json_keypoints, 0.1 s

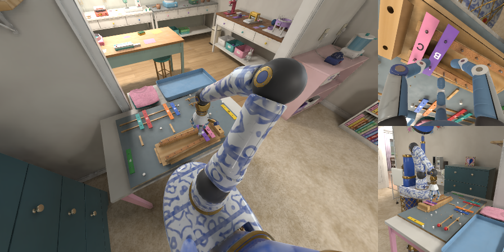R 377 -146 88, 1 0 -100, 0 100 0, 47, tips 0 -33 147, 26 16 147, -27 16 147. Base. Camera 5 117 720, 53 -27 -80, -46 -89 0
{"arm": {"points": [375.7, -146.0, 207.7, 377.5, -179.8, 87.9, 377.2, -113.0, 87.7], "thumb": [0.0, -32.6, 147.1], "index": [26.4, 15.7, 146.6], "middle": [-26.7, 15.6, 146.8]}, "base": [0.0, 0.0, 0.000]}

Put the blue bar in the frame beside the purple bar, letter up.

{"arm": {"points": [427.4, -137.9, 218.5, 429.0, -171.3, 98.6, 428.7, -104.7, 98.5], "thumb": [0.0, -32.3, 147.3], "index": [26.4, 15.9, 146.6], "middle": [-26.1, 15.2, 146.9]}}
